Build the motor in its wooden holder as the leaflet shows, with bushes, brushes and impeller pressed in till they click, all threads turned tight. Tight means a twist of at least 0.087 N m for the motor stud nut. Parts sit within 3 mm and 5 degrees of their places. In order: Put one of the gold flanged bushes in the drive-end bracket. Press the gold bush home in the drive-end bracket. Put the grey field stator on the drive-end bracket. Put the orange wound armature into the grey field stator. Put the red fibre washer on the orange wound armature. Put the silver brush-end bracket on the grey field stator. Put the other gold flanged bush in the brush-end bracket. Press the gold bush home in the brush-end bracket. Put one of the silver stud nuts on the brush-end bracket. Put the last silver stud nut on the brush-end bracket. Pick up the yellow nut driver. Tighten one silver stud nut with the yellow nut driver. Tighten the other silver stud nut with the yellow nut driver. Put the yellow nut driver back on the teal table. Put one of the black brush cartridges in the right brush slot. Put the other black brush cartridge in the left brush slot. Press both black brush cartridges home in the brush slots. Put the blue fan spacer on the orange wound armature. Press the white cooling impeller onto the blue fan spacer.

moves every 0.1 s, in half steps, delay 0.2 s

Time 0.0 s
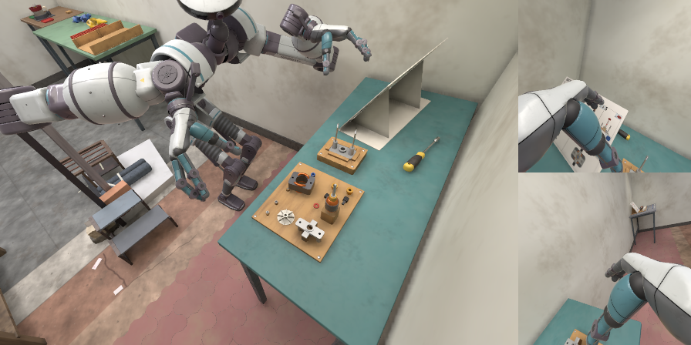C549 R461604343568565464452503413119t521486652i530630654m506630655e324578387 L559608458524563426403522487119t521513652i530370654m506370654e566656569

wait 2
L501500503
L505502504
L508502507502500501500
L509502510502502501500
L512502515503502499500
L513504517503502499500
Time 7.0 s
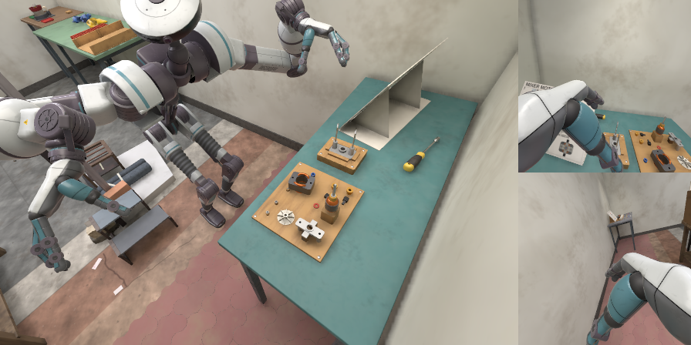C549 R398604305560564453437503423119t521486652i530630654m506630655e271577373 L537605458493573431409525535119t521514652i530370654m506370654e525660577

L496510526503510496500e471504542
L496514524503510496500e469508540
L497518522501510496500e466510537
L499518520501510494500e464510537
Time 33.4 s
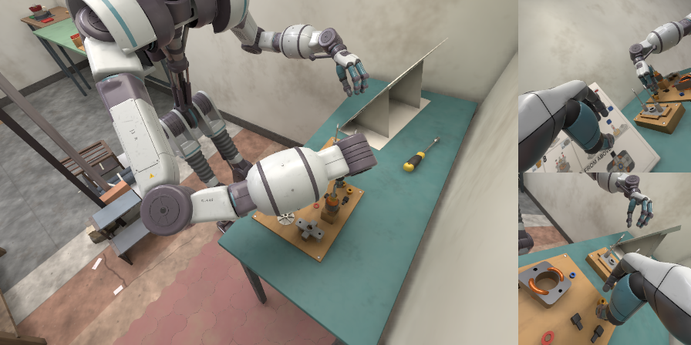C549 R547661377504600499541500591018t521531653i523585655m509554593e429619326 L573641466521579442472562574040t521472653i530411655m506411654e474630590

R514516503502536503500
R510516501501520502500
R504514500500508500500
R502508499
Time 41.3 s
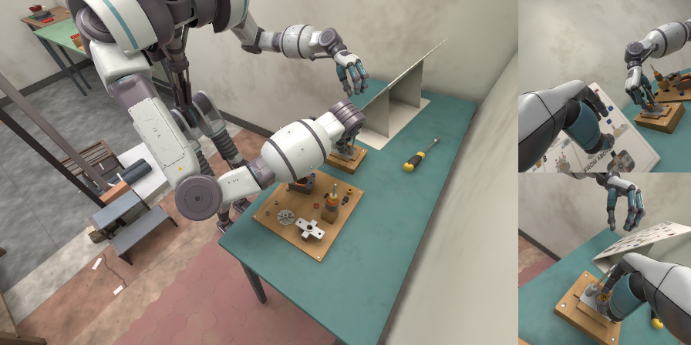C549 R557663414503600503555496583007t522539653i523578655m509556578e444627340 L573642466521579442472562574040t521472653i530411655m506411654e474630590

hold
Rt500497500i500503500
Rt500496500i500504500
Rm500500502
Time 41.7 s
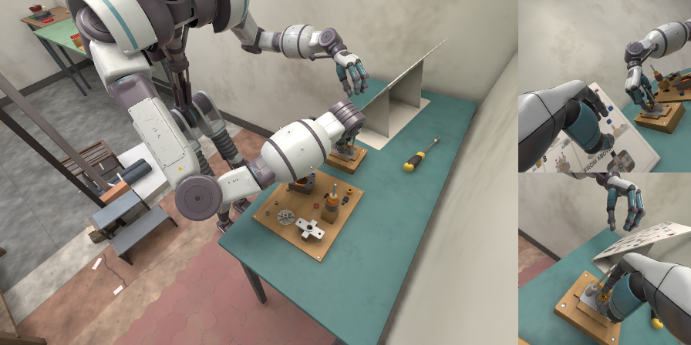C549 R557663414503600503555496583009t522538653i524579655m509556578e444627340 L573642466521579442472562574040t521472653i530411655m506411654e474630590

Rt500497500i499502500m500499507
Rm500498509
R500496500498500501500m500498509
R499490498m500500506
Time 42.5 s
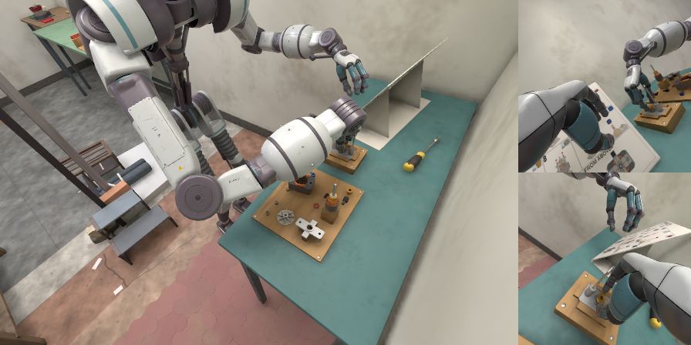C549 R557660414502600501555499583015t521533653i523583655m509554592e445625340 L573642466521579442472562574040t521472653i530411655m506411654e474630590

R499494498
hold
hold
Rt500502500i501496500
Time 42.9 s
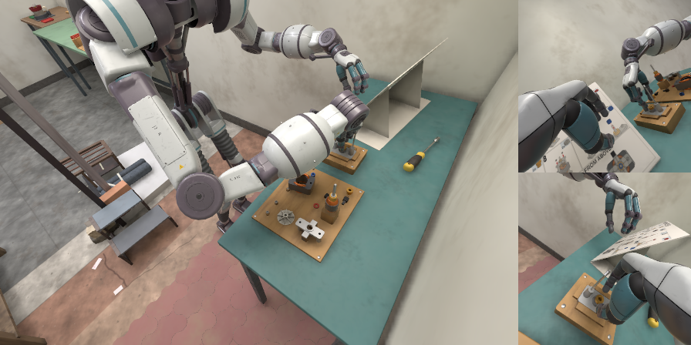C549 R557658413500600500555499583015t521533653i523583655m509554592e446624339 L573642466521579442472562574040t521472653i530411655m506411654e474630590

Rt500504500i501495500
Ri501495500
Rt500503500i500495500
Rt500503500i500495500
Ri501495500
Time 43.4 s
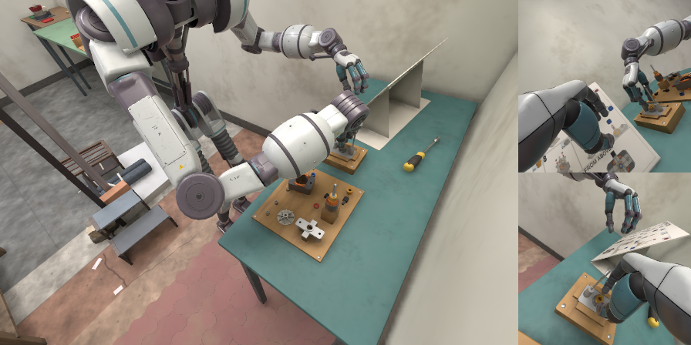C549 R557658413500600500555499583009t522537653i524578655m509554592e446624339 L573642466521579442472562574040t521472653i530411655m506411654e474630590

Rt500503500i501495500
Rt500503500i501495500
Rt499503500i500495500
Rt499503500i500495500
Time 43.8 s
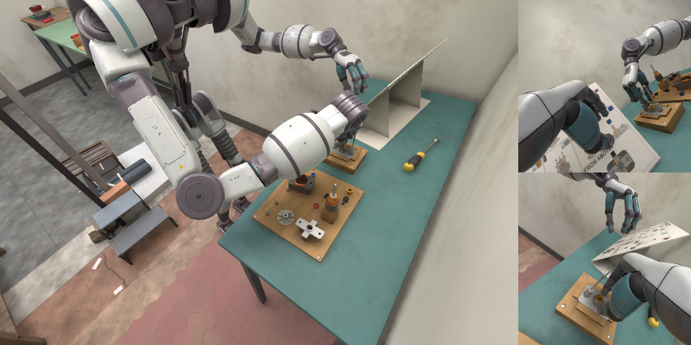C549 R557658413500600500555499583002t522540653i525571655m509554592e446624339 L573642466521579442472562574040t521472653i530411655m506411654e474630590

Rt500503501i501495500
Rt500504501i500496500
Rt500504500
Rt500506500
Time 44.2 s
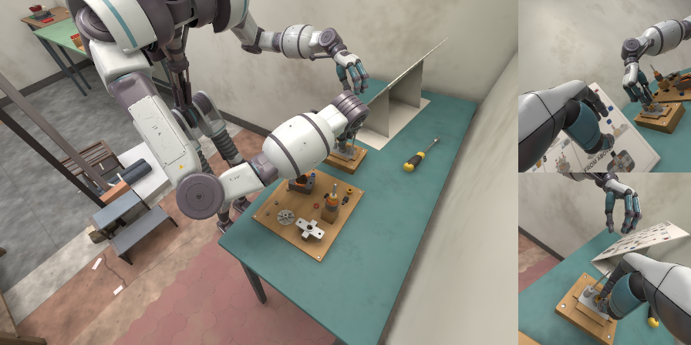C549 R557658413500600500555499583000t521544654i525566655m509554592e446624339 L573642466521579442472562574040t521472653i530411655m506411654e474630590

hold
R500502500t501510497i501492497m500500499
R500506500t500503499i500499500m500500496
R500510500t500502499i500501500m500500498
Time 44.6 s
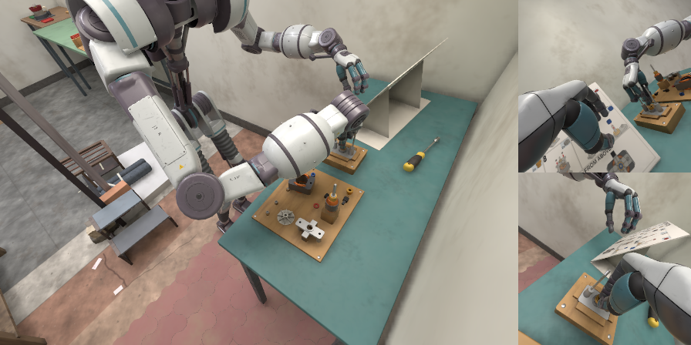C549 R557658413500600500555499583000t521547654i525564655m509554592e446624339 L573642466521579442472562574040t521472653i530411655m506411654e474630590

R500514500m499500500
R500516500m500500502
R500516500
R499518498498500501500m500500501
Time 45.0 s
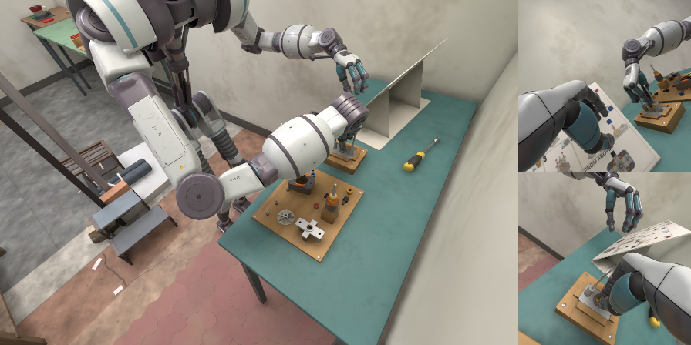C549 R557660413500600500555499583000t521546654i525563654m508554590e445625340 L573642466521579442472562574040t521472653i530411655m506411654e474630590

R499520498
R499522498
hold
Ri500504501
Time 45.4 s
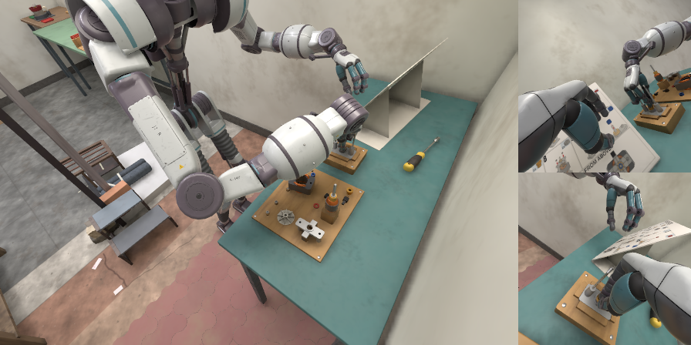C549 R557661414501600501555499583000t521545654i526561654m508554592e446625340 L573641466521579442472562574040t521472653i530411655m506411654e474630590

hold
Rt500504498i500505501
hold
hold
Rt500505499i500503501m500500499
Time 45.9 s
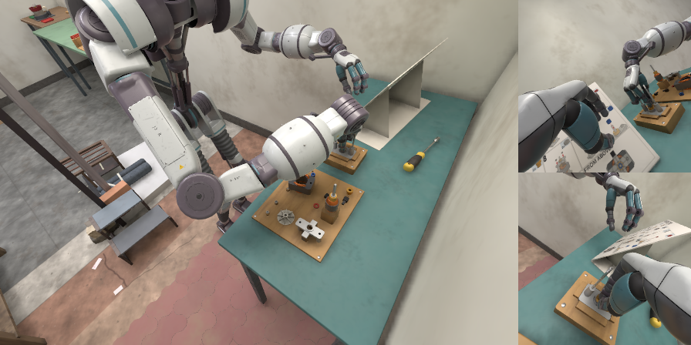C549 R557661414501600501555499583000t521545653i526561654m508554592e446625340 L573642466521579442472561574040t521472653i530411655m506411654e474630590

Rt500506499m500500497
Rm500500496
R496516498t500504499i500504501
R496508498m500500499
R497490499t500503499i500504501m500500501
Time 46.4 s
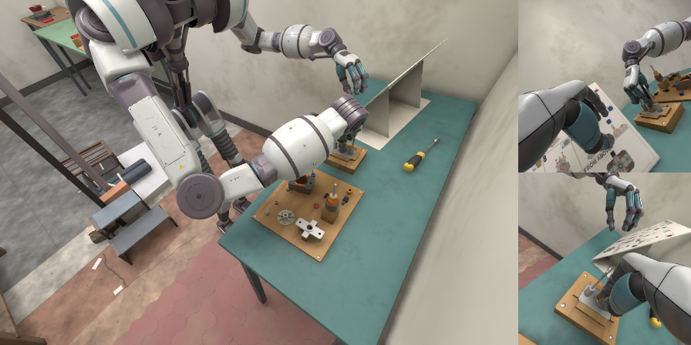C549 R557661413501600501555499583000t521546654i526561654m508554588e446625340 L573642466521579442472562574040t521472653i530411655m506411654e474630590

R497462499
R500436500
R500422500
R500424500i500503500
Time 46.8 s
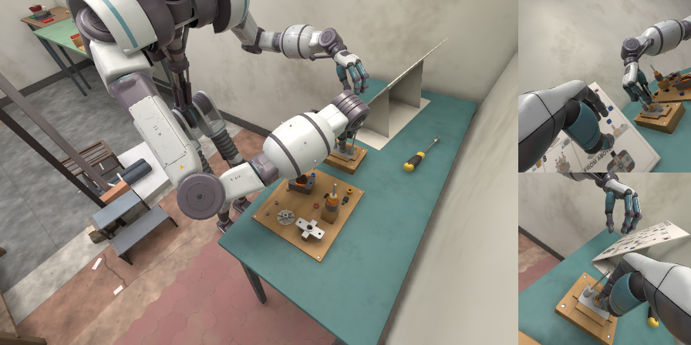C549 R557654413500600500555500583000t521546653i526562655m508554589e447622338 L574641466521579442473562574040t521472653i530411655m506411654e474630590

R502426499e520466483
R502440499e518468487
R500458500
R500472500
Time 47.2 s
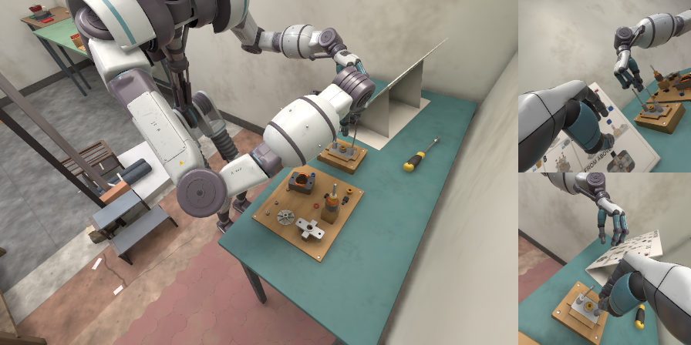C549 R557639413500600500555500583000t521546653i527562654m508554589e451616336 L573642466521579442472562574040t521472653i530411655m506411654e474630590

hold
hold
hold
hold
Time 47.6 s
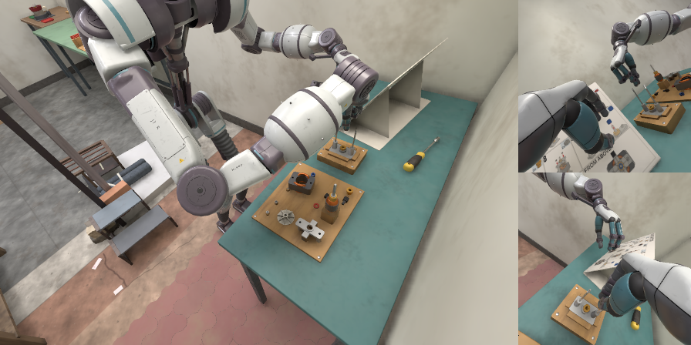C549 R557636413500600500555500583000t521546653i527562654m508554589e452614335 L573641466521579442472562574040t521472653i530411655m506411654e474630590

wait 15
Rt500503499
Rt500500499i499508502m500500502
Rt499484503i499524505m499501519
Rt499467503i502549503m498521548
Rt501449500i505555499m500559560
Rt502458496i507547494m501571543
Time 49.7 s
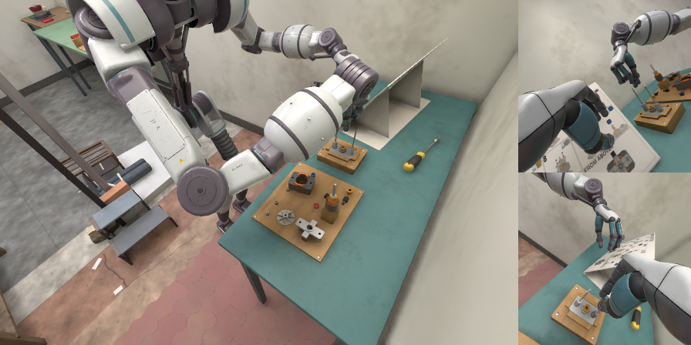C549 R557636413500600500555500583018t520531656i526584659m507555611e452614335 L573642466521579442472562574040t521472653i530411655m506411654e474630590

Rt501472495i506528494m502556516
Rt500486496i504516495m502525501
Rm501509499
Ri501506498m500503500
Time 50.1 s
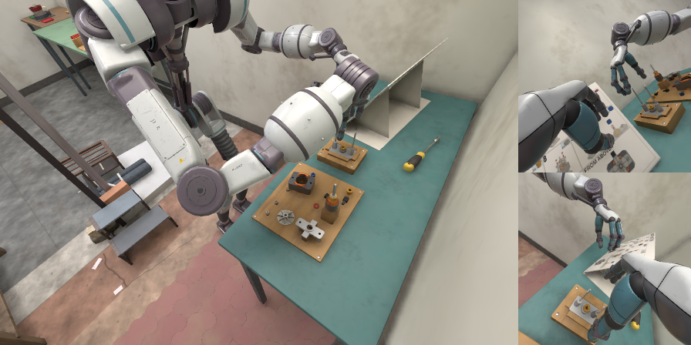C549 R557636413500600500555500583117t521488652i533624655m509628654e452614335 L573642466521579442472562574040t521472653i530411655m506411654e474630590

Rt500499500
hold
Rt500501501
R497498499t500510502i500499500m500497500
R492496495501500497500t500513502i500495500m500493500
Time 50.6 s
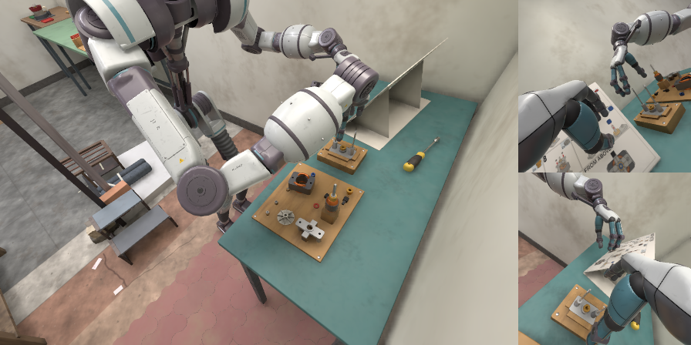C549 R557636413500600500555500583119t521485651i534627655m509631654e452614335 L573642466521579442472562574040t521472653i530411655m506411654e474630590

R483492487499500491500t501512501i500493499m500490500
R467490476500500484500t501510500i500494498m500489500
R451488467499498475500m500489500
R440494459496496467500i500496499m500489500
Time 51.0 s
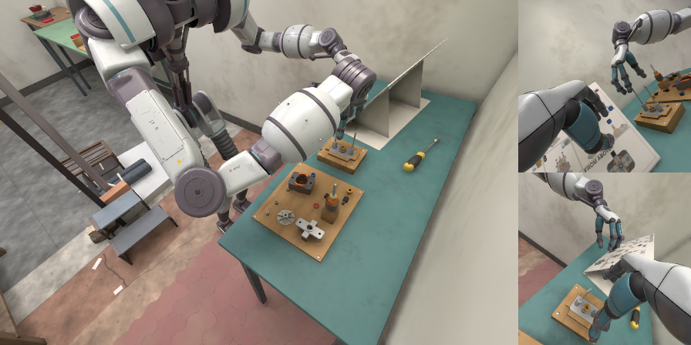C549 R555635412504600499555498583103t521497653i533618656m509622654e446615332 L574642466521579442472562574040t521472653i530411655m506411654e474630590

R432500455495496465500t499501498i500493500m500489500
R425506447493496469500t499504499m500495500
R420514441494496478500t500506500i500494500m500495500
R416522436494496490500t500506500i500494500m500496500
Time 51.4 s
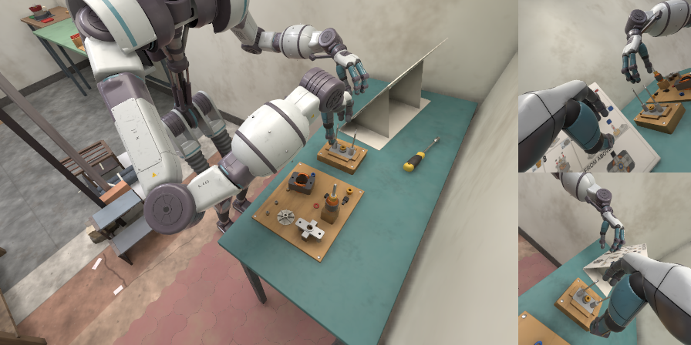C549 R543634403526597497552489585086t521503653i533611654m509609654e423619324 L573642466521579442473562574040t521472653i530411655m506411654e474630590

R416532436496494500500t500502500i500499500m500499500
R421542436496494509500t500511500i500495500m500496500
R429554442500494516500t500502500i500499500m501499500
R442568451503494517500t500506500i500496500m500496500
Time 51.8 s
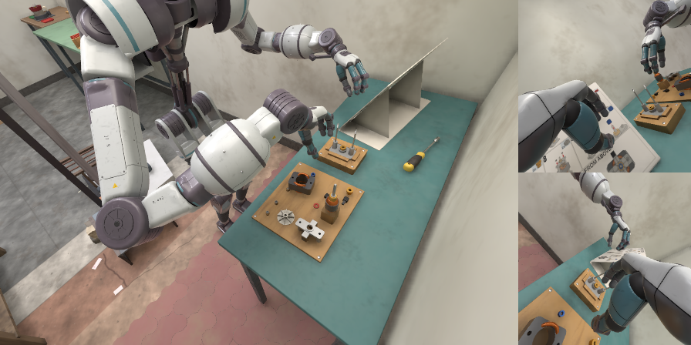C549 R527638390533594494548489587076t521509653i533606654m509605654e400617318 L573641466521579442473562574040t521472653i530411655m506411654e474630590

R458574462505496516500t500498500i501500500m500501500
R475570478504498510500t500498500
R488556488503498505500i500501500
R493538497
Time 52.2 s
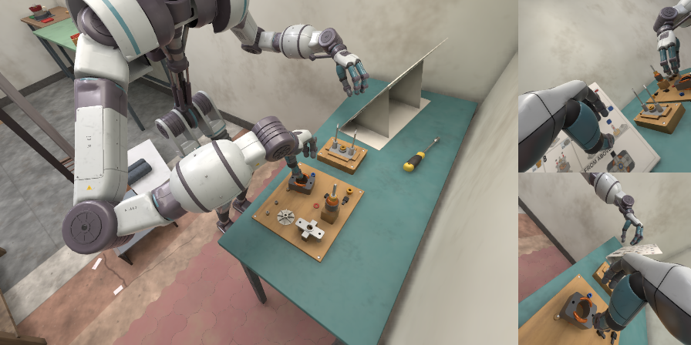C549 R515653381523597497546491588070t521513653i534603654m509604654e390616317 L573641466521579442472562574040t521472653i530411655m506411654e474630590

R499522498
hold
hold
hold
